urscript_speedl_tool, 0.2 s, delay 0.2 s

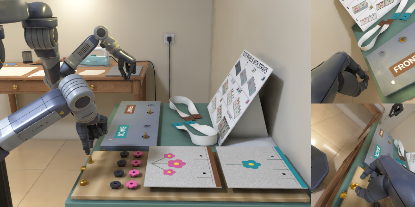R -200 408 870, 0 100 5, 4 -5 100, 10, tips 15 29 124, 15 65 126, 6 44 74, -10 40 66, -21 38 59. L -132 344 1468, 0 100 0, -100 0 4, 0, tips 12 -39 123, 19 -48 125, 7 -44 68, -10 -42 61, -22 -40 55. Base. Camera 473, 0 30 95, 100 1 0

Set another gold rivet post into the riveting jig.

speedl(in_tool([-0.004, -0.001, 0.051, 0.00, 0.00, 0.00]), a=5) # right
rq_move(229) # right
set_thumb([0.000, 0.000, 0.000]) # right
set_index([0.000, 0.000, 0.000]) # right
set_middle([0.000, 0.000, 0.000]) # right
set_ring([0.000, 0.000, 0.000]) # right
set_little([0.000, 0.000, 0.000]) # right
speedl(in_tool([0.000, 0.000, 0.000, 0.00, 0.00, 0.00]), a=5) # left
rq_move(255) # left
set_thumb([0.000, 0.000, 0.000]) # left
set_index([0.000, 0.000, 0.000]) # left
set_middle([0.000, 0.000, 0.000]) # left
set_ring([0.000, 0.000, 0.000]) # left
set_little([0.000, 0.000, 0.000]) # left
set_base([0.000, 0.000, 0.00])
